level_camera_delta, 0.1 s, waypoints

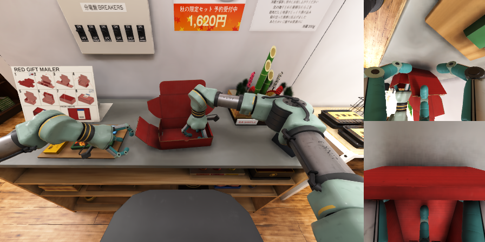R 71 499 436, 0 100 1, -41 1 -91, 38, tips 0 -29 130, 23 13 129, -22 13 130. L -235 430 347, 47 78 42, -86 29 42, 56, tips 0 36 137, 31 -18 137, -31 -18 138. Base. Head 0 42. Camera 498, 0 67 74, 100 0 0

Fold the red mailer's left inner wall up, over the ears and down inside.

R499510498498500500506t500499502i502501502m496502503 L542491505506497494499t500500500i500501500m500500500 B500500500 E501500
